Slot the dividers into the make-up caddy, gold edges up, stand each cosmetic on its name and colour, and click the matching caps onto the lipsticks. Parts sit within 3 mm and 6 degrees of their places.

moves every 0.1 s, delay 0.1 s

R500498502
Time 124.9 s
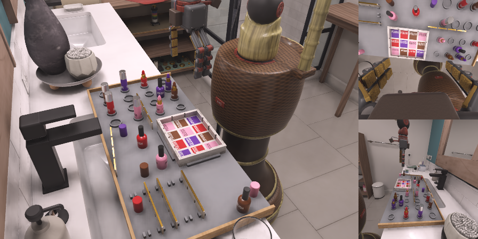C539 R506601433500600500449500586132e564480504

B500503500
B500512500
R502499500 B500525500
B500536500
B500545500
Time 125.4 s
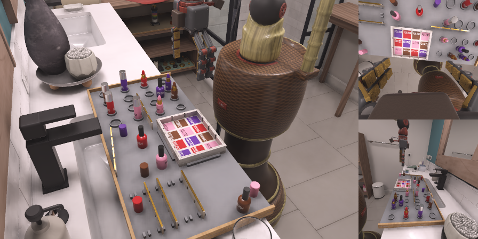C539 R510601426500600499449501586132e568480496

B500552500
R500498501 B500556500
B500556501
B500553501
B500547500
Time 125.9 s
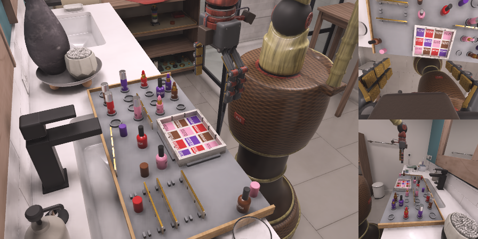C539 R525601400500600500449500586132e583480472

B500539500
B500528500
B500515500
hold
hold
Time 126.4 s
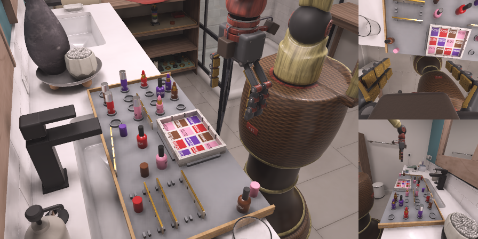C539 R531601390500600500449500586132e589480462

hold
hold
hold
R493499509500499500468
R483499520500497500460
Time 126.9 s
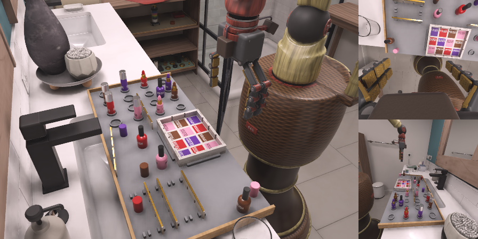C539 R530601391500600500448500585132e589480462

R475503529500492500460
R472507532500487500460
R473510531500483500460
R475510528500482500460
R477509526500481501460
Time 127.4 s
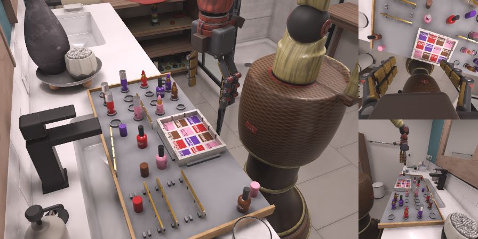C539 R516605406501600499429501571102e584481464

R477509526500481501460
R477509527501482501460
R476510527501482501460
R476510526500482501460
R477509526500482501460
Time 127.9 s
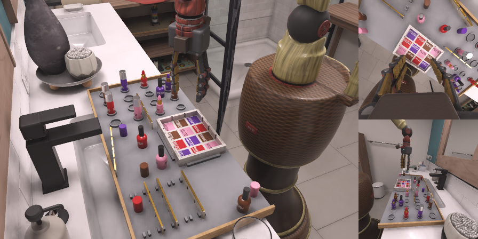C539 R503611419500600499410501543056e577483465

R477509526501482501460
R477509526501481500466
R477510526500481500500
R477510526500482501500
R477510527500482501500
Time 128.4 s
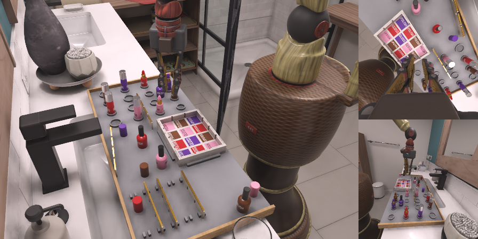C539 R491617432500600499401501511013e568486466

R477509526500481501500
R477509526500481500500
R477510525501482501500
R476511526501482501500
R477511526500483501500
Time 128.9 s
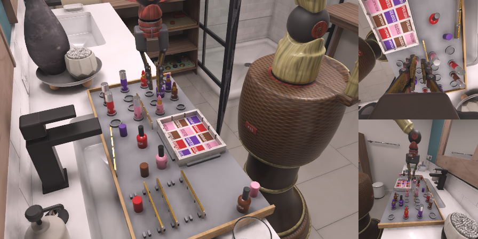C539 R478623445500600500403500477013e558490469

R478512525500486500500
R480513523500490501500
R485512517501495501500
R492509511
R497504504
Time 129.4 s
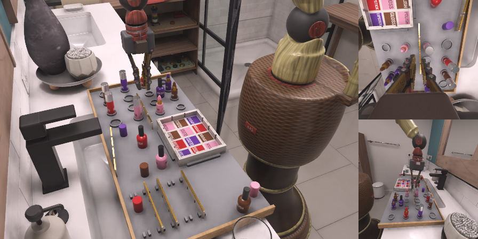C539 R468629456500600500407500462013e549495471

R501500501500500501500
hold
hold
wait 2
R501498499
R502497499
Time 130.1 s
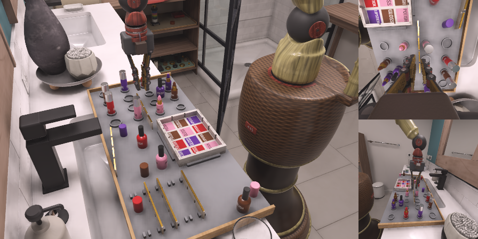C539 R468630456500600500407500462013e549495471

hold
hold
hold
R500510500
R499521499
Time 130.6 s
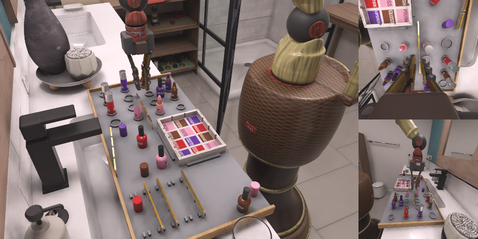C539 R468630456500600500407500462013e548495471

R499529499
R499528500
R501527500
R502524500
R502519500
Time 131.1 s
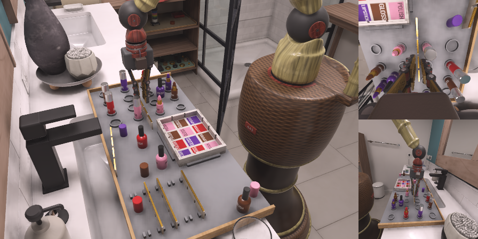C539 R467645455500600500407500462013e540502470

R501513500
R501506500
hold
hold
R501498500500500501487
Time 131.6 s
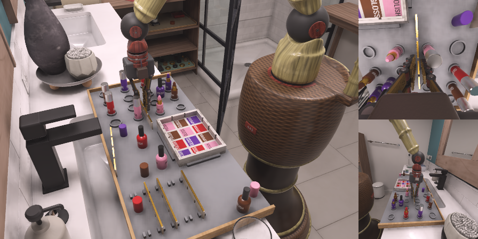C539 R467650456500600500407500462013e538504469

hold
R501499500500500500500
hold
hold
hold
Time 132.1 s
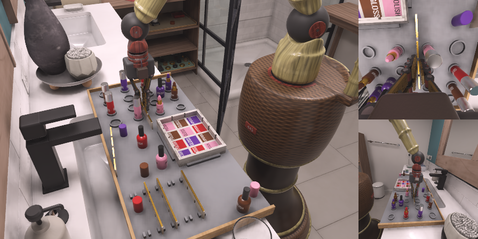C539 R467650455499600500407500462004e538504469

hold
hold
hold
hold
R502485500
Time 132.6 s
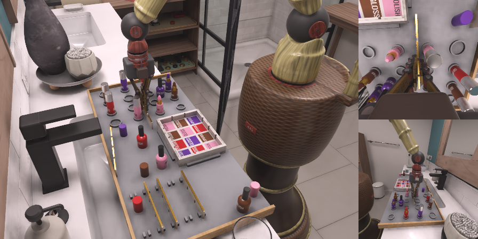C539 R467650456499600500407499462003e538504469

R502471500
R501456500
R503449499
R503444497
R506447495
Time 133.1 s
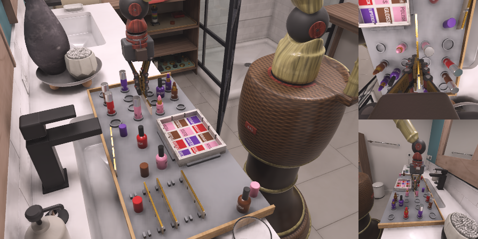C539 R468629455499600500407499462003e549494471

R513461487
R522479478
R529499470
R533512465
R536520464
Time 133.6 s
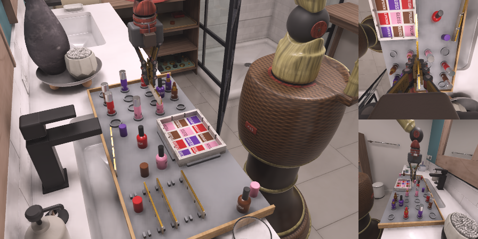C539 R479622443499600501407499462003e560489468

R536521464499499500500
R535520465
R535520467
R530518471
R524516476
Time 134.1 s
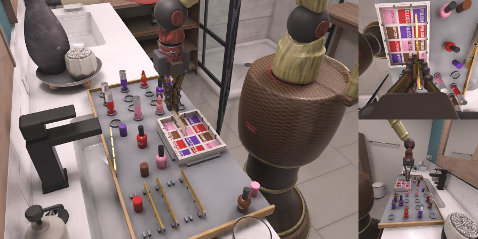C539 R497633425499600501408499462003e564490460

R515514485
R507511494
R503506500
R501501501
hold
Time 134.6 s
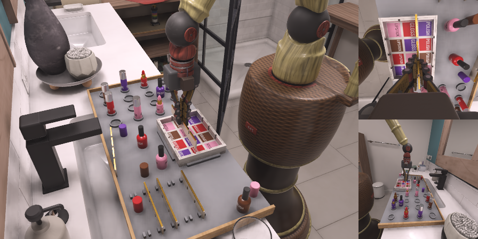C539 R501638420499600500408499462003e563492457

hold
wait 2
R499499502
hold
R500498502
hold
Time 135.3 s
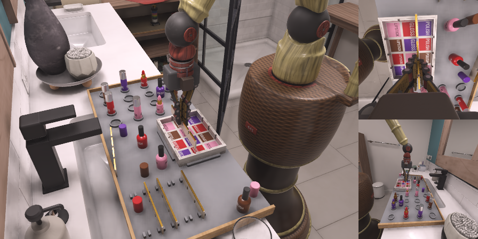C539 R501638420499600500408499462003e562492457

hold
R500502502
R500506501
R500508501
R500508501
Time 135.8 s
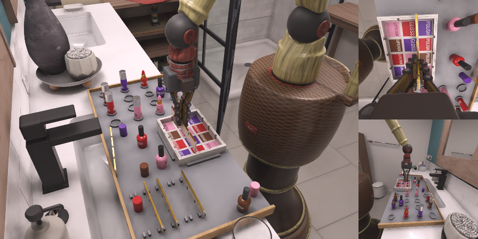C539 R501641420499600500408499462003e561493456

R501508501
R501507501
hold
hold
hold
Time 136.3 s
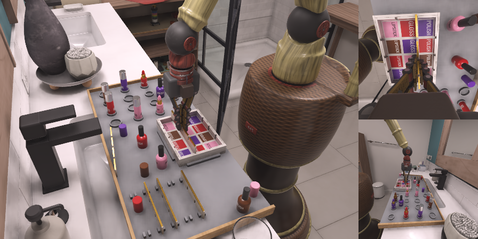C539 R501644420499600500408499462003e559494455

hold
R500503501
R500507501e490504495
R501508502
R500506501
hold
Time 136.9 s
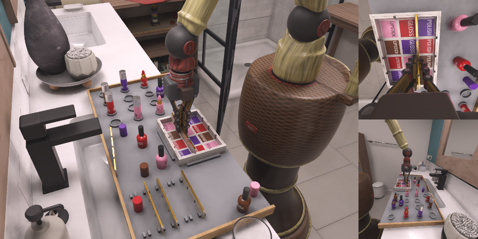C539 R501648420499600500408499462003e557496453

hold
hold
R501499502500500500510
R501499501500500500508
hold
hold
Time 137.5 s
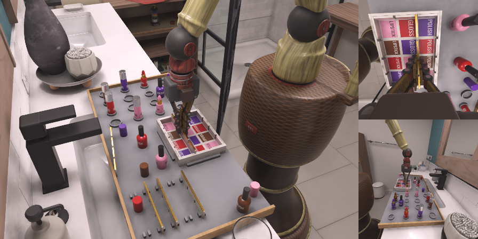C539 R501648420499600500408499462005e557496453

hold
hold
hold
R500498502
hold
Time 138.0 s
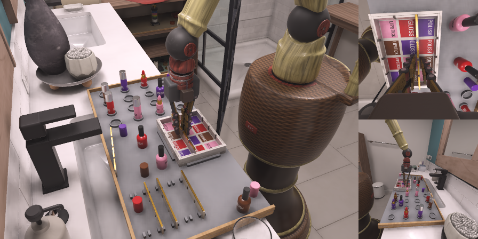C539 R501648420499600500408499462014e557496453

hold
hold
hold
hold
hold
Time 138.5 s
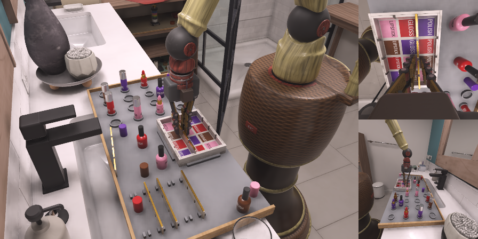C539 R501648420499600500408499462014e557496453

hold
hold
hold
hold
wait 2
R500485501
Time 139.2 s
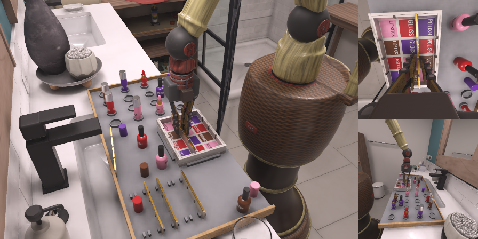C539 R501648420499600500408499462014e557496453

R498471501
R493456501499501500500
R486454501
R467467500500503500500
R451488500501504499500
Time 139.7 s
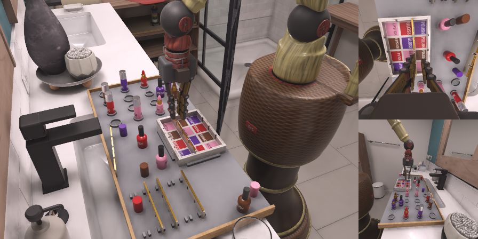C539 R494629420499600499407498464014e563490458

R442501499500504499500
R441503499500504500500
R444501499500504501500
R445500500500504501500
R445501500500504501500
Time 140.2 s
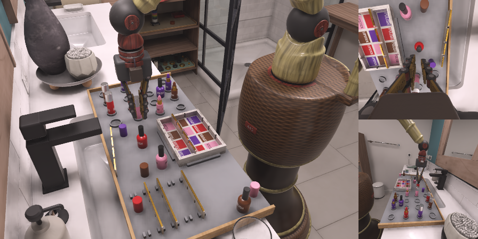C539 R464630419501600500404500470014e543501454

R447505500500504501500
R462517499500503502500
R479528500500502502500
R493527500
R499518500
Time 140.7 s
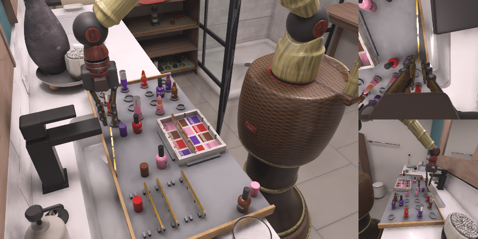C539 R446640419500600500403500475014e529514452

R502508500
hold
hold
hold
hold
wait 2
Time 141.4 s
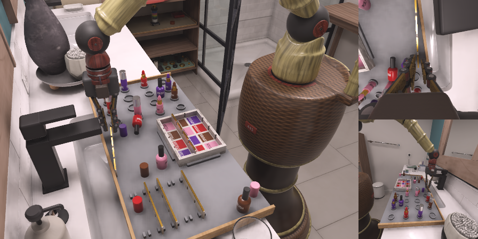C539 R446643419499600500403499475014e528515451

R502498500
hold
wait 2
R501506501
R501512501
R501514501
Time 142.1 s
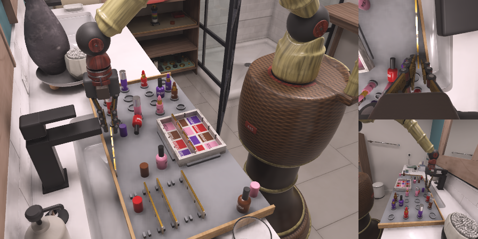C539 R447646419499600500403499475014e527516451

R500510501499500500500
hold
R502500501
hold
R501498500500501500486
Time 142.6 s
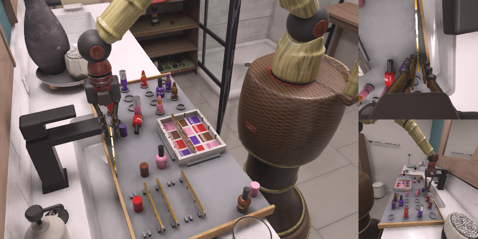C539 R447649419499600499403499475014e527518451

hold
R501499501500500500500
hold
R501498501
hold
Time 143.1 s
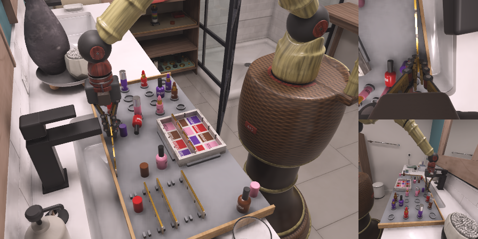C539 R446649419499600499403499475003e526518451

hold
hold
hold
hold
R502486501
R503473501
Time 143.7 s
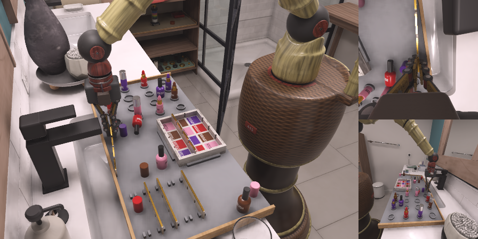C539 R447647419500600499403499475003e527517451

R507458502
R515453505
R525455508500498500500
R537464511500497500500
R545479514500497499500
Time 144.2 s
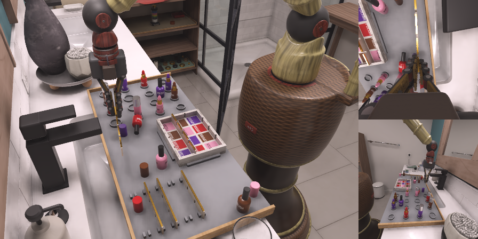C539 R457627422498600499404498473003e541502456

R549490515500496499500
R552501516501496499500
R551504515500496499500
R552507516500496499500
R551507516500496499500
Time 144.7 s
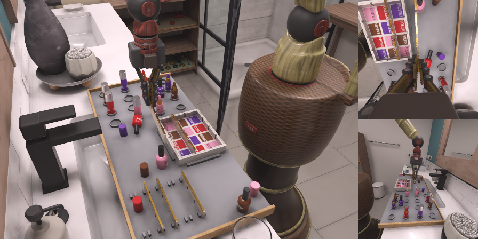C539 R483627429498600499406498466003e559491462

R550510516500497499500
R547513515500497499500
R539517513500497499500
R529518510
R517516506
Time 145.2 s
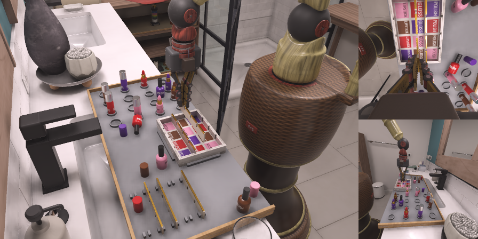C539 R504635436499600499408499462003e569488466

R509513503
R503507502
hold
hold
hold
